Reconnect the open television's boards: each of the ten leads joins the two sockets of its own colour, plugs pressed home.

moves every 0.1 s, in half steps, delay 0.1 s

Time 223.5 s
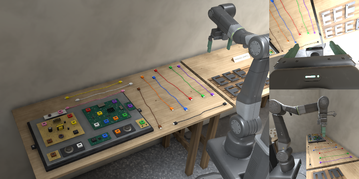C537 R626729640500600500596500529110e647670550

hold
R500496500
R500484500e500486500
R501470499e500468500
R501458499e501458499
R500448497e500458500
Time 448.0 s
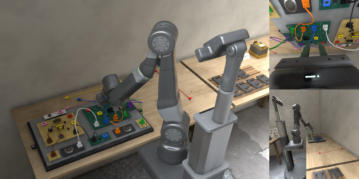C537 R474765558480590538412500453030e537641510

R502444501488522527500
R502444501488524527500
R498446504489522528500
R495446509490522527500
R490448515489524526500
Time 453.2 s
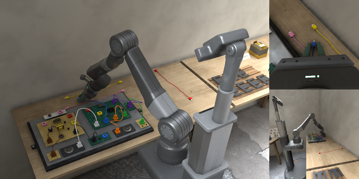C537 R428800613435574518513488598011e497677562

hold
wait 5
R503480495
R504458493
R506432492499498502500
R508416493
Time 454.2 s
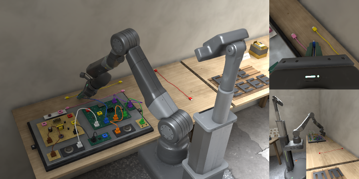C537 R429795612435574518513488598009e498674560

R507400495
R506392494
R506392492499500497500
R505398491497498494500
R506422489493496483500
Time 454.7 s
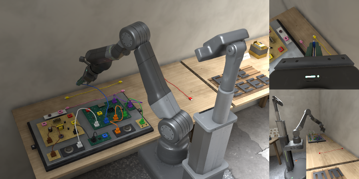C537 R430767611436575516512489599009e509660548

R508450489490496472500
R508466486489498465500
R509472482492500464500
R516472474497502467500
R522468464499500468500
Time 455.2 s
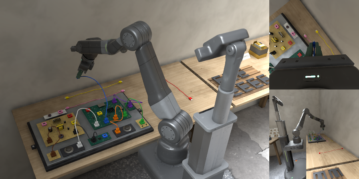C537 R432755607459591509508494600009e510656541

R533462443499496472500
R545458424500492475500
R553460413500488475500
R553466408498486474500
R553472406499486472500
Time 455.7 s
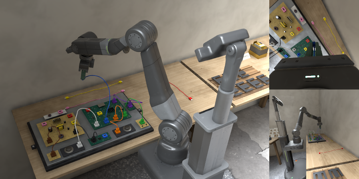C537 R443745588483598507500492600009e515650530

R555476405500484470500
R556480403501482469500
R556484403503482470500
R556488403504482468500
R554492407506480467500
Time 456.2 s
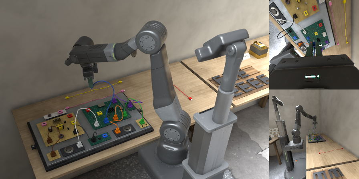C537 R457739563509599509482493598009e525645517

R551496414508478468500
R548498419507478470500
R545500424507478470500
R541506431510478469500
R535518444510480469500
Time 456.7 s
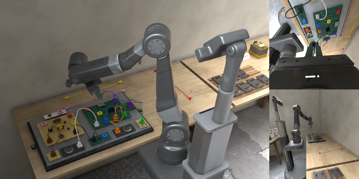C537 R470738540535591522461493592009e529643507

R528528456511484467500
R518544475511490467500
R510560490510494469500
R504580497508496477500
R503598499505498487500
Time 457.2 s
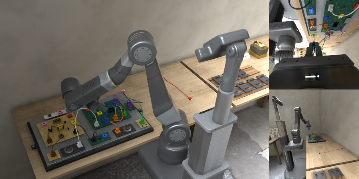C537 R475750532556574536449497586009e515647502

R504604500
R502602501
R502586501
R502568501
R502546501498502504500
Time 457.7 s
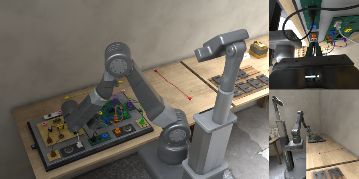C537 R475777532559572537448498586009e494659500

R502528501
R502512501
hold
hold
hold
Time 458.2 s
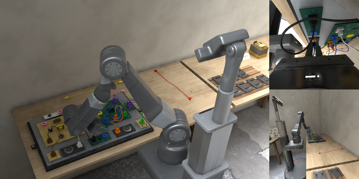C537 R475782532559573536449498586009e489662500

hold
R492508498
R486518497501498498500
R488524498
R496526500
R502522501
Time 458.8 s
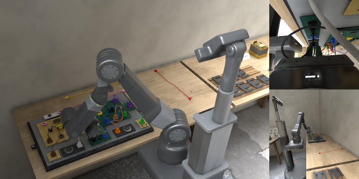C537 R473785532559572537448498586009e486665499

R502520501
R502518501
R502522501
hold
hold
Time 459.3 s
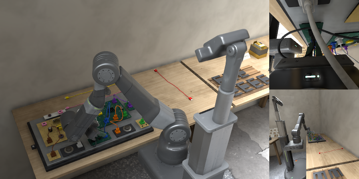C537 R473790532560571538448498586009e482668498

R502514501
hold
hold
hold
hold
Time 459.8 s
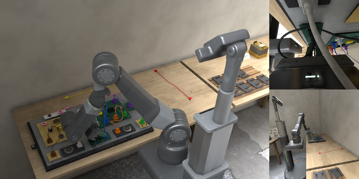C537 R473790532560571538448498586009e482669498

hold
hold
hold
hold
hold
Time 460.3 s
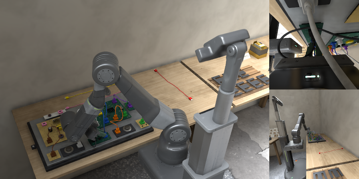C537 R473790532560571538448498586009e482669498

hold
hold
R502506501
R502500501
R502498501
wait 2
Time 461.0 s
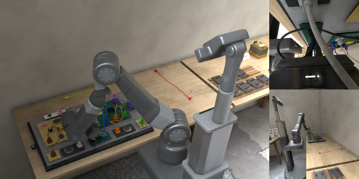C537 R473790532559572537448498586009e483668499

R502498501500500500521
hold
hold
hold
R501498498
hold
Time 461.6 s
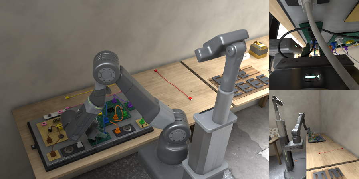C537 R473789532559572537448498586030e483668499

hold
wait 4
R502498501
R502486501497500505500
R500466500492502511500
R501450498486502518500
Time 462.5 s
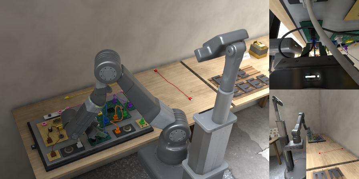C537 R473787531557574536449498586030e484666499

R501442498482500525500
R500438500482500529500
R500436500481500531500
R502428501483500527500
R502412501489498521500
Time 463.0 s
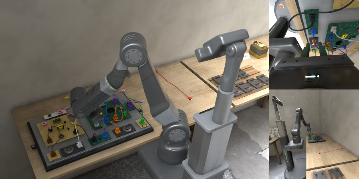C537 R472771531537590522449500586030e508651504

R499402502492498514500
R497400505495500509500
R491418518495506509500
R478444533491512513500
R463476553483516518500
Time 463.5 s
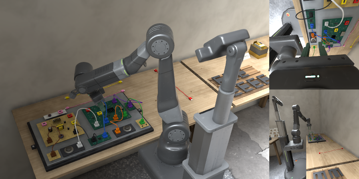C537 R471747534525596515451499587030e531642506

R451502571480518521500
R442516583479518523500
R439522585481516524500
R438522587482516525500
R438520587485514528500
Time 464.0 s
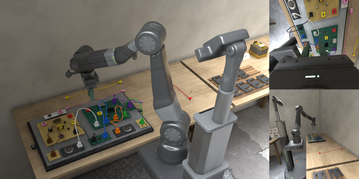C537 R456748554505600494465508593030e524645515

R438516587488510530500
R440512588490508531500
R438514587492508532500
R438518587495506531500
R440524583497504530500
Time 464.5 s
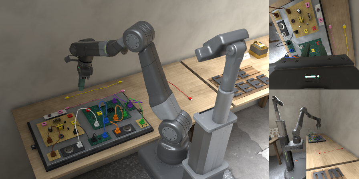C537 R438753578477596483471509595030e513652531

R441530582497504530500
R442538578498504529500
R446548576499504527500
R449560570500504525500
R451568567499504522500
